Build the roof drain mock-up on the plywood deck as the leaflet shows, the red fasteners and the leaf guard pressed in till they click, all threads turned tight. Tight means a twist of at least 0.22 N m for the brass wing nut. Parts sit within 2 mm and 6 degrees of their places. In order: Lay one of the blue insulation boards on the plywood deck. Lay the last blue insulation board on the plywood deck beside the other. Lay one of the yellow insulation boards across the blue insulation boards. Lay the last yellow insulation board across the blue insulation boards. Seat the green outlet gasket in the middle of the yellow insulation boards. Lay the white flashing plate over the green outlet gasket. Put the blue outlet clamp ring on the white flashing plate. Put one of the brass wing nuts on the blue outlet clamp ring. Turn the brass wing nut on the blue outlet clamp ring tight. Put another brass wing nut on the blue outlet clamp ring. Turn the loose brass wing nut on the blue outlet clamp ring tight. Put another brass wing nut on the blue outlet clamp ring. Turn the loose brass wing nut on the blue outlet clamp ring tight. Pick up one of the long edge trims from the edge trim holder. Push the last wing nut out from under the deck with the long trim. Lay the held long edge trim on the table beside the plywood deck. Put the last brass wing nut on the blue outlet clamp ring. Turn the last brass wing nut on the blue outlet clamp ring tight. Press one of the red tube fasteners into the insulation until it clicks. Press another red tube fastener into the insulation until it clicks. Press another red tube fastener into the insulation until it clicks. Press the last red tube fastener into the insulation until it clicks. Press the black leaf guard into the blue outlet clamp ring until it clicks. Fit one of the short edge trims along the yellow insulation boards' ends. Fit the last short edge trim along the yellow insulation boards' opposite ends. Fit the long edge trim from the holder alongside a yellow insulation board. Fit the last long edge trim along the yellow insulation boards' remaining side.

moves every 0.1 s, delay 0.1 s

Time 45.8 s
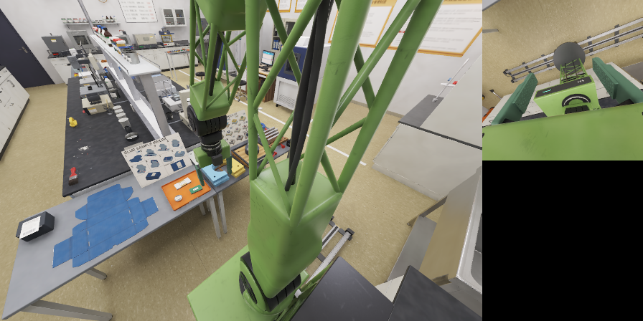C542 R475617354500600500585500553104e513464291 E462542

hold
B500498498
B500492493
B500483487
B500473480
B501465473
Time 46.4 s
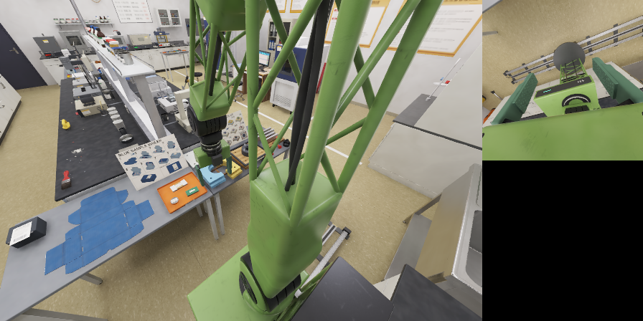C542 R476617354500600500585500553104e514464291 E462542

B502458467
B503452462
B505446457
B507440454
B510436451
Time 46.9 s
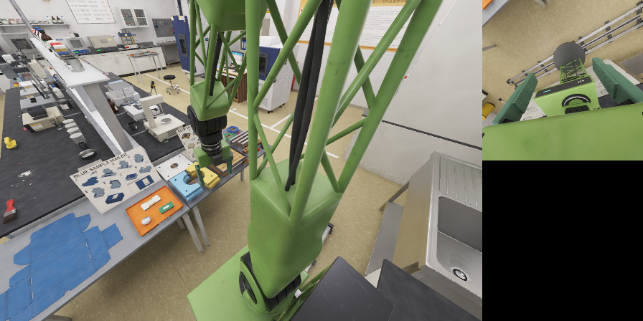C542 R475617354500600500585500553104e514464291 E462542

B513434449
B515433447
B518434447
B521435448
B522438449
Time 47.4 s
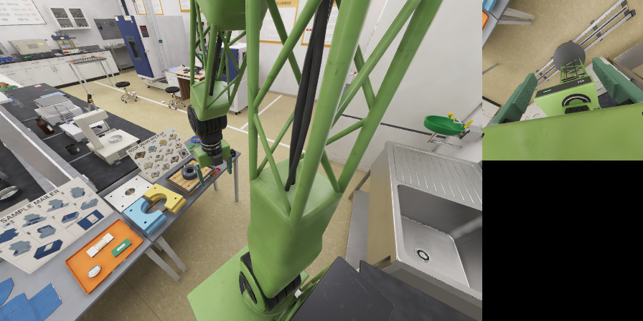C542 R475617354500600500585500553104e513464291 E462542

B524442451
B524447455
B523453459
B522460464
B520466469
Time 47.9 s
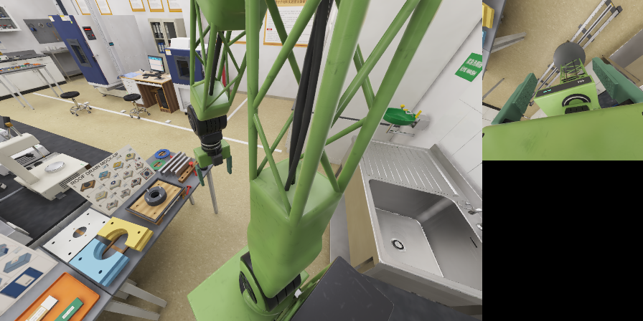C542 R475617354500600500585500553104e513464291 E462542

B517473475
B513480481
B508488488
B503495495
hold
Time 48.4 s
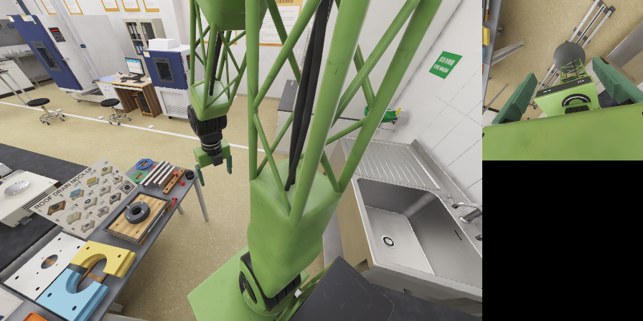C542 R475617354500600500585500553104e513464291 E462542

hold
hold
hold
hold
hold
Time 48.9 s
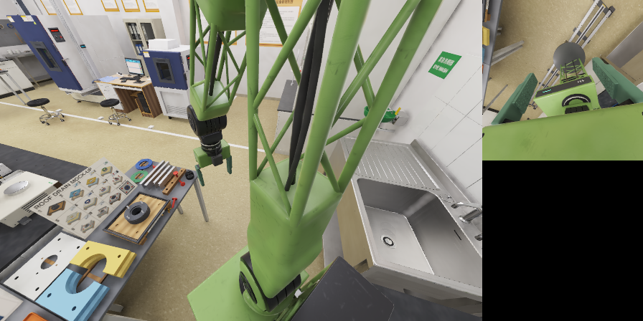C542 R475617354500600500585500553104e513464291 E462542

E501500
E516502
E544507
E579512
E607517
E621519
E617518
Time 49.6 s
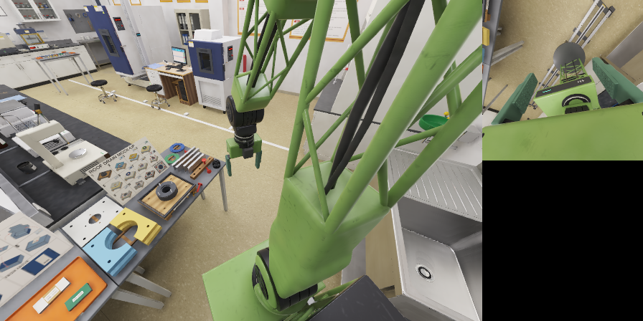C545 R518616355500600500598500521104e533463283 E482545

E596514
E561509
hold
hold
hold
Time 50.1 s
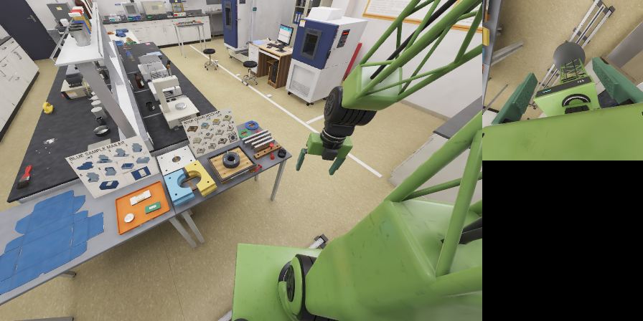C548 R567615338500600500598500481104e552462266 E505549

hold
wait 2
B500501500
B497505503
B491512508
B484522514
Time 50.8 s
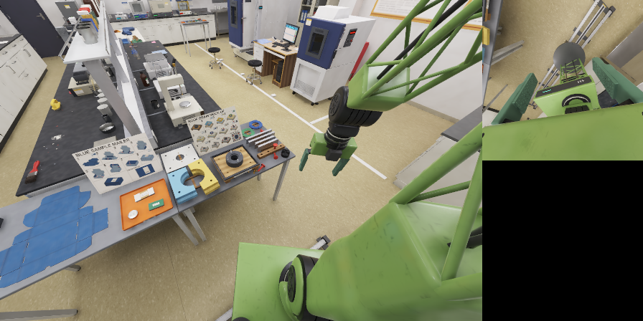C549 R567615337500600499598500480104e551462265 E505549

B478533519
B473541523
B469547527
B467552530
B467555532
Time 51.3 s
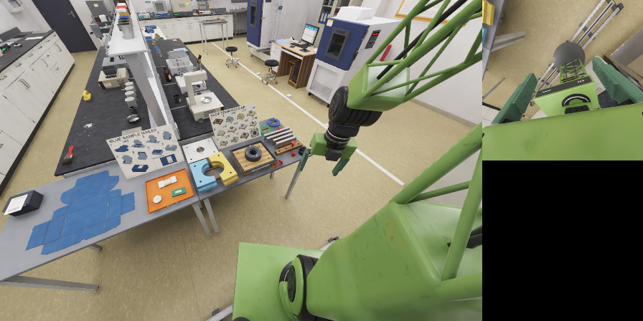C548 R567615337500600500598500480104e552462266 E505549

B468556532
B471556531
B474553529
B477547526
B482540522
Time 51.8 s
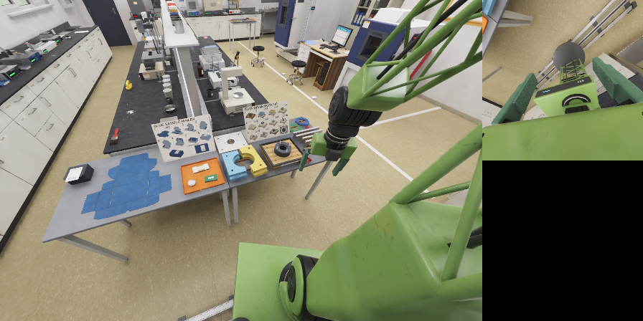C548 R567614337500600500598500480104e552462266 E505549

B487531517
B492521511
B496510505
hold
hold
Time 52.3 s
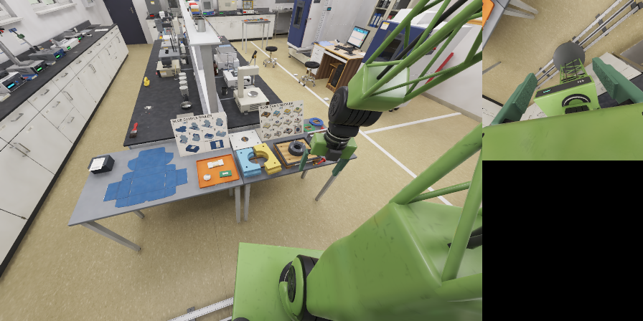C548 R567614337500600500598500480104e552462266 E505549

hold
hold
hold
hold
hold
R500501500
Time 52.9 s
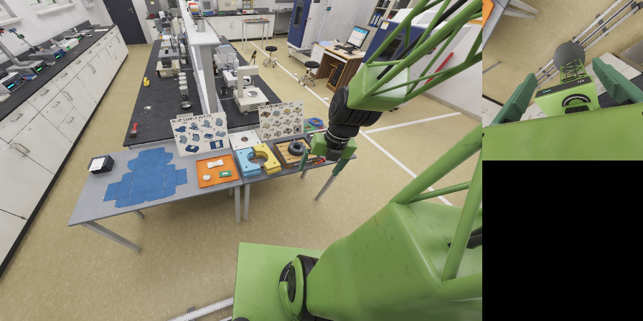C549 R567615337500600500598500480104e552462266 E505549

R500505500e500505500
R500510500e500510499
R500514500e500515498
R500517500e500518499
R500521500e500520501
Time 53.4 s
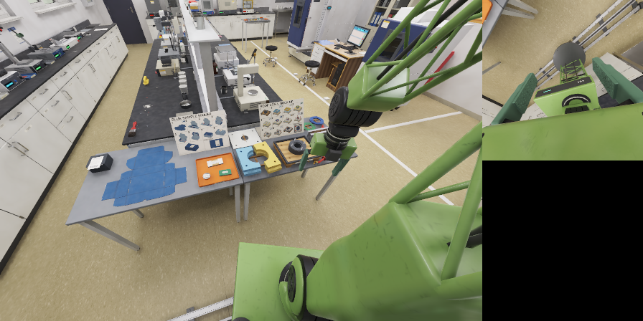C548 R567615337500600500598500480104e552462266 E505549

R500525500e501521505
R500525500e501521505
R500522501e500521502
R500520500e500521499
R500522500e500521500
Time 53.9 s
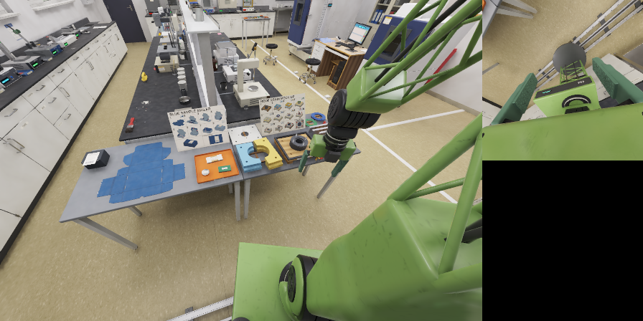C548 R567616337500600500598500480104e552462268 E505549

R500522500e500521501
R500520500e500520499
R500520499e500520500
R500520500e500520500
R500520501e500520499
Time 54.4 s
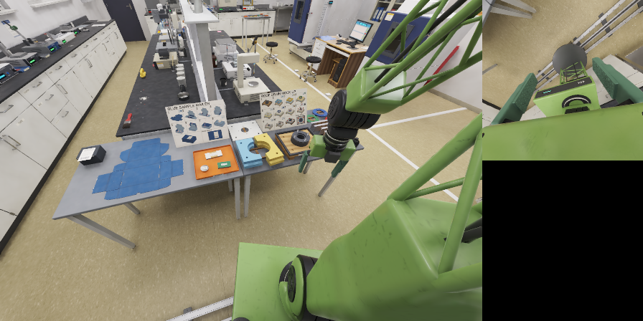C549 R567617337500600500598500480104e552462268 E505549

R500520500e500521499
R500520500e500521499
R500521500e500521500
R500520500e500521499
R500521500e500521499
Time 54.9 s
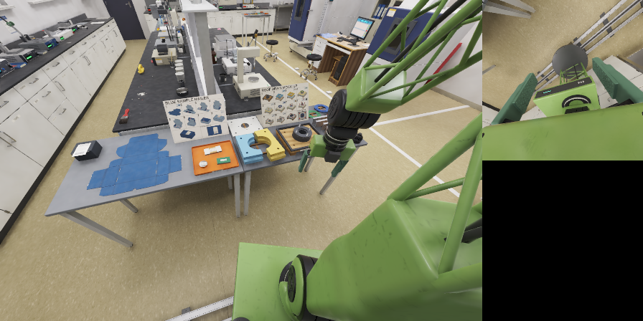C549 R567616337500600500598500480104e552462268 E505549

R500521500e500521500
R500521500e500521500
R500520500e500521499
R500521500e500521500
R500521500e500521501
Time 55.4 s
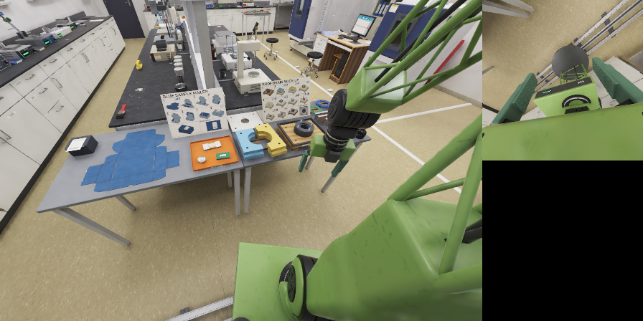C548 R567616337500600500598500480104e552462268 E505549

R500521500e500520500
R500520500e500520499
R500520500e500521499
R500519500e500521498
R500517500e499520495
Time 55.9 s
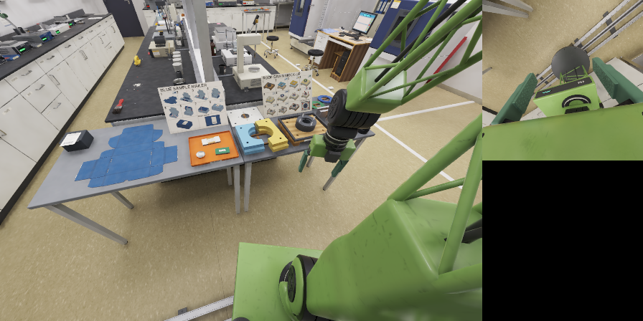C549 R567616337500600500598500480104e552462267 E505549

R500513500e499518493
R500509500e499512496
hold
hold
hold
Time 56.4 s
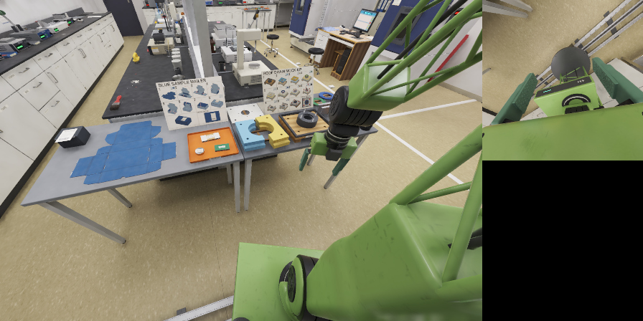C549 R567614337500600500598500480104e552462265 E505549

hold
hold
R494503510500499500476
R487507523500497500500
R479511538500495500500
R474513547500495500500
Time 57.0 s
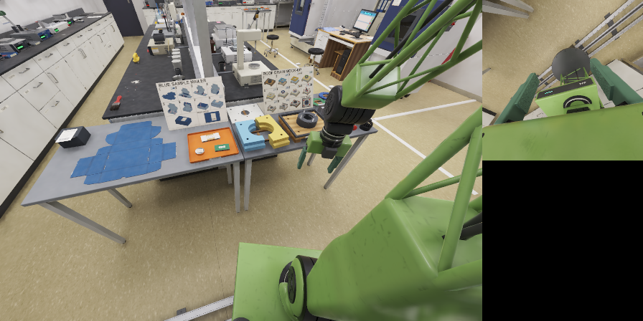C549 R563616344500600499599500483082e553463276 E505549

R470515554500494500500
R469516556500493501500
R468515556501493501500
R468515556501494500500
R468515556501494500500
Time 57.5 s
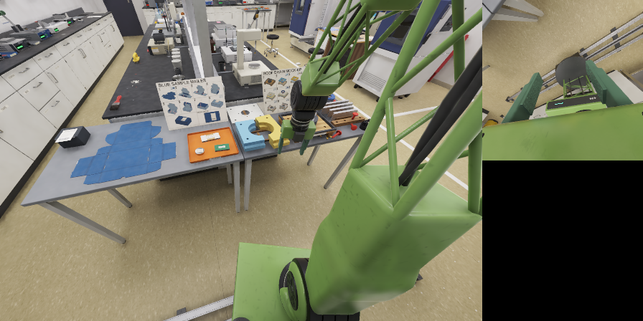C549 R547624373500600499600499495080e548470307 E505549

R469515556501493501500
R469515556501493501500
R469515556501493501500
R469516556501493500500
R469515556501494500500
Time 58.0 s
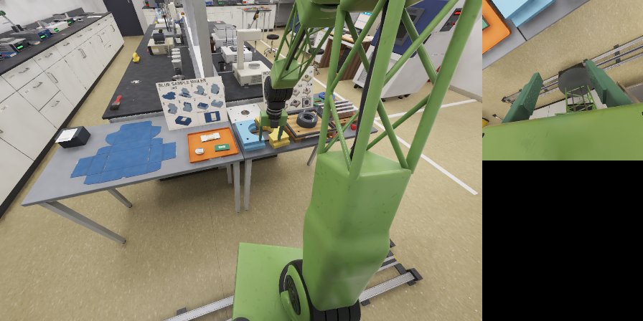C549 R531632403500600499600500507080e539481334 E505549

R468515557501494501500
R469516557501493501500
R469516556500493500500
R470515554501494500500
R473513549501495500500
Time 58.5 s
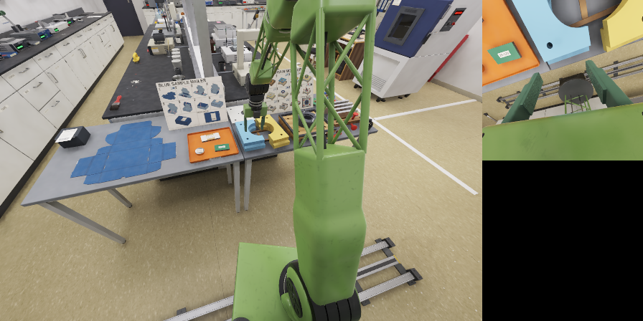C549 R514641434501600499598500519080e529496357 E505549

R478510541501495501500
R483508531501496501500
R489505520501498500500
R495502511501499500500
R499501504
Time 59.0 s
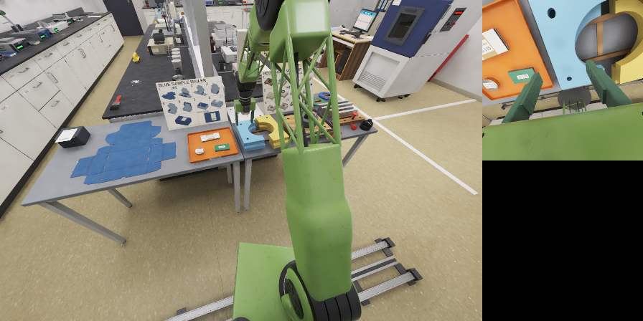C548 R504645451500600500597500526080e524505367 E505549

hold
hold
hold
hold
hold
R500514502
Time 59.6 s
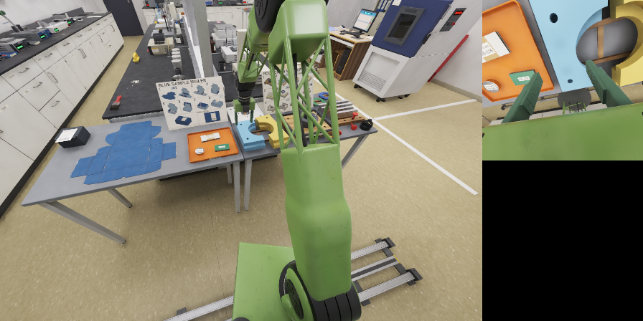C549 R504645451500600500597500526080e524505367 E505549

R501528504
R501536505
R501534503
R500528502
R500521501
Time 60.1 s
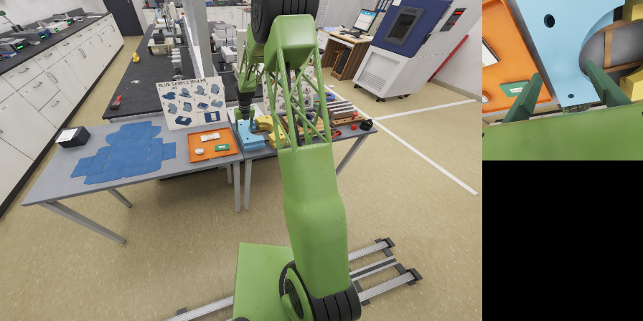C549 R504662453500600500597500526080e522514376 E505549

R500509500
R500503500
hold
R500500499500499500472
hold
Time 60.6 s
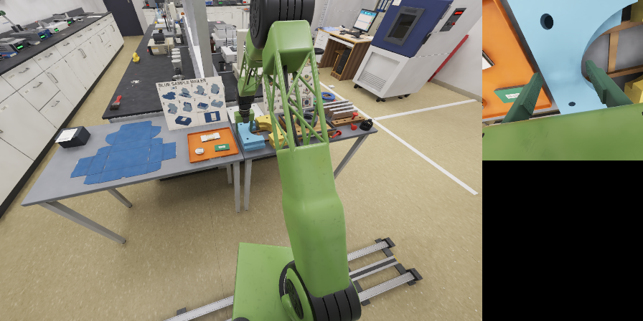C549 R504664453500600500596500527078e522515377 E505549

hold
hold
hold
hold
hold
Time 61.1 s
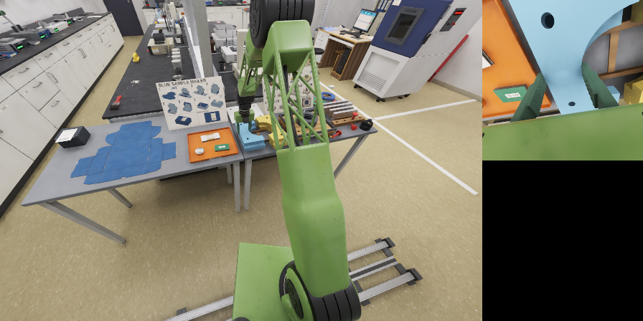C549 R504664453500600500596500527062e522515377 E505549

hold
R500489500
R500477501
R503466501500500501500
R510464503
R529473507499500502500
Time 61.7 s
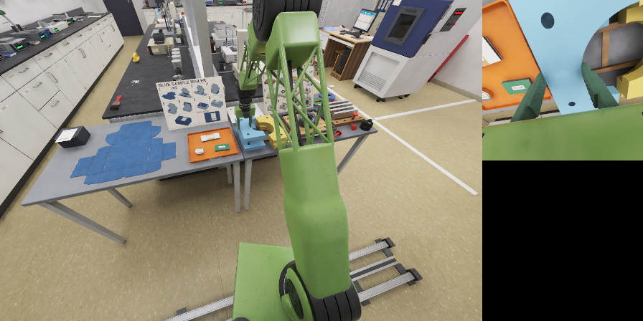C548 R506651453499600500596501527062e525509371 E505549

R547488512
R558498516499501502500
R559499516
R560500516500500501500
R560501515500500502500
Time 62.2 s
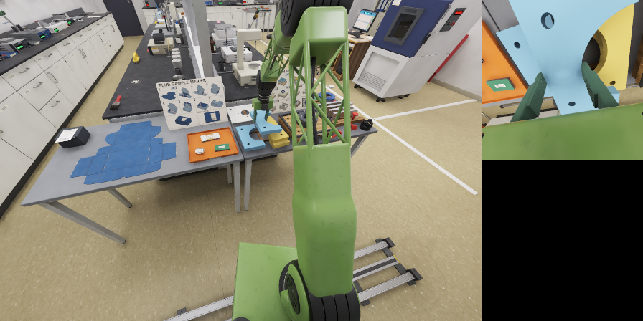C549 R536648461496600499596504526062e543509374 E505549

R560500515500500502500
R560500516499500501500
R559501516499500501500
R557501515500500502500
R550499513
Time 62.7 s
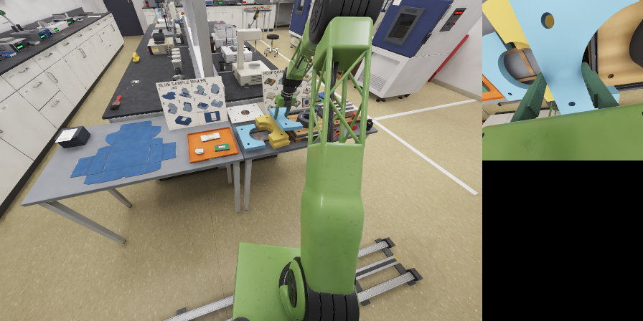C549 R568648469492600498596509526062e563515379 E505549

R542500511500500501500
R531501508
R522500505
R510499503
hold
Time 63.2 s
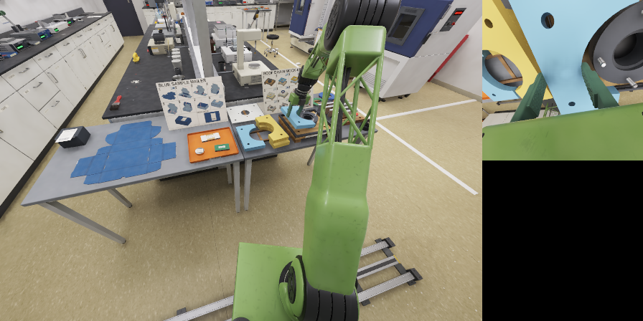C549 R583648473491600498596510526062e572518381 E505549

hold
hold
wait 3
R500510500
R501519500
R501522500
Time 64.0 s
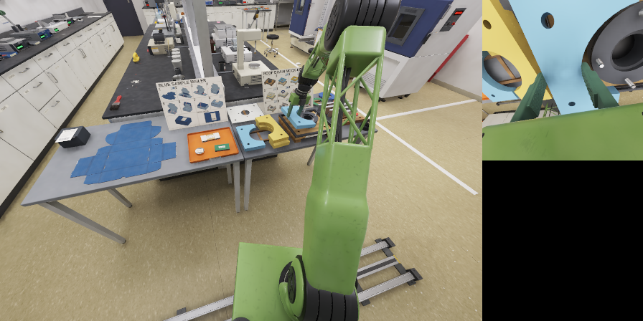C548 R583651473491600498596509526062e573520383 E505549

R500518499500499500500
R499514500
R499512500
hold
R500502500500500500510
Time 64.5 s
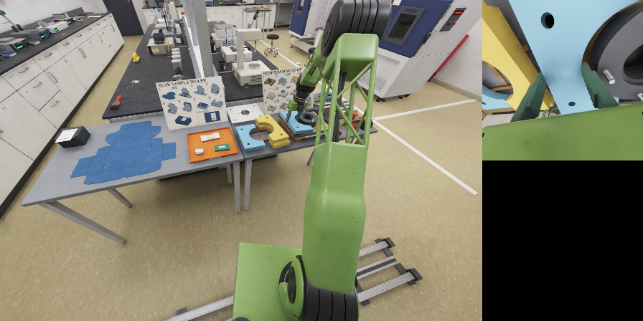C549 R583659473491600498596510527062e573524386 E505549

R500501500500500500508
R500500500
hold
R500498500
R501489500
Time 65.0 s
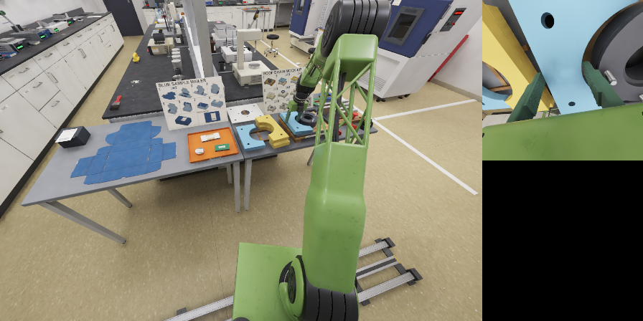C548 R583659473491600498596510527070e573523386 E505549

R501480500500500500460
R495484498500500498460
R488494497501500497460
R483501496501500497460
R482504495501500497464
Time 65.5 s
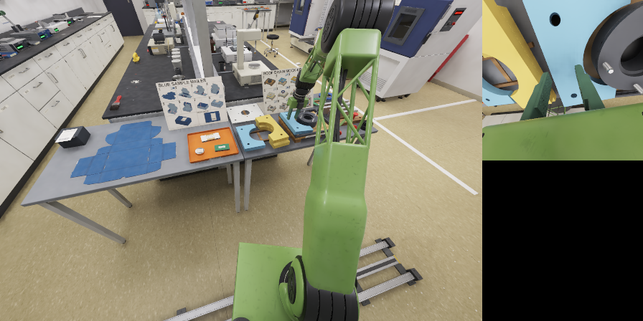C549 R580653472493600499596507527028e569519383 E505549

R482508496501501496500
R482508494501501496500
R486511496501500497500
R492517498
R498519500500500499500
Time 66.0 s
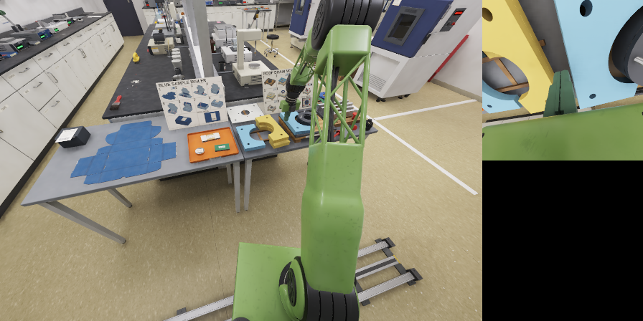C548 R571658470500600500596500526000e563519384 E505549

R502517500
R507510502
R511503503
R512500503
R511500503
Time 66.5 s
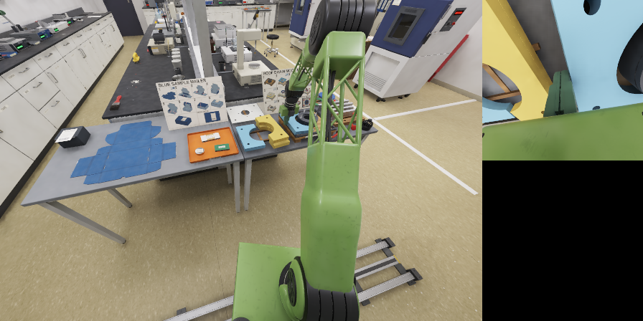C549 R574664470500600500596500526000e565522386 E505549

R509500503
R507500502
hold
hold
hold
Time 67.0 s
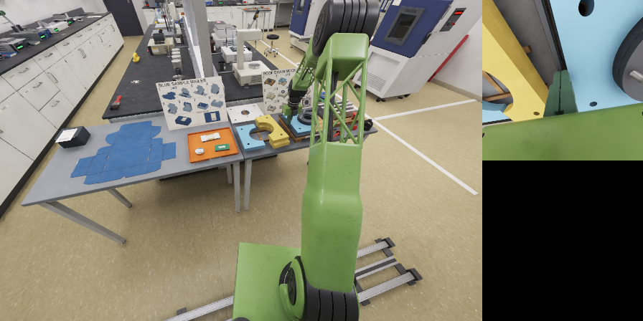C549 R578664471500600500597500526000e567523386 E505549

hold
R496489499
R489479497500500500540
R470480492500500500540
R450490487500500500540
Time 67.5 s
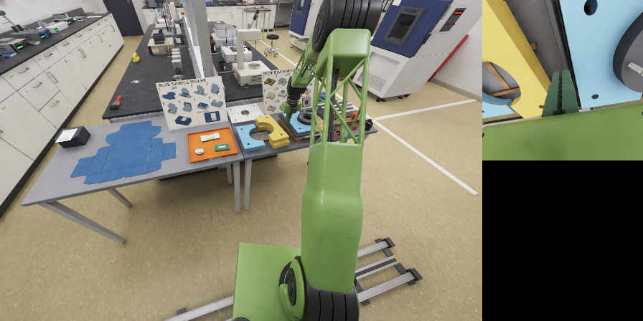C548 R572658470500600500597500526014e563519383 E505549

R437494484500500500540
R435494483500500500540
R434495483499500500537
R434496482
R434495482
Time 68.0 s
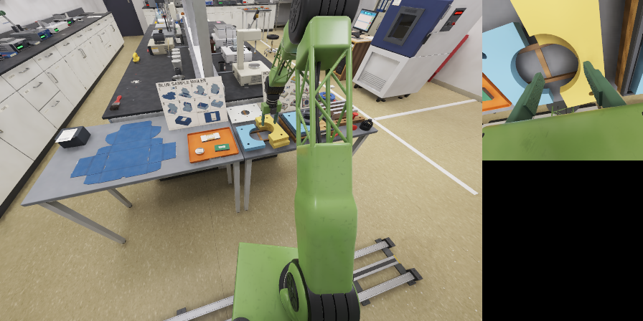C549 R537655461501600500597499526080e542512377 E505549

R435494483
R441496485
R450498487
R464498490
R475498494
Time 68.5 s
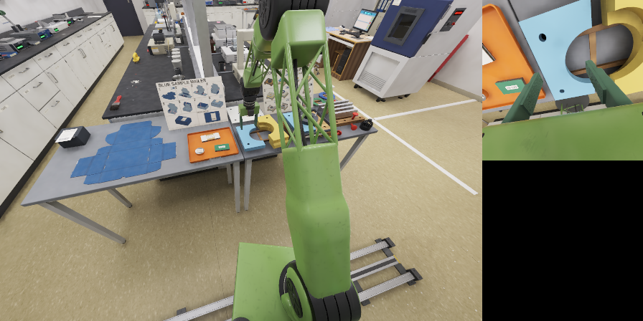C548 R508653453501600500597499526080e525510372 E505549

R488499497
R496499499
hold
hold
hold
hold
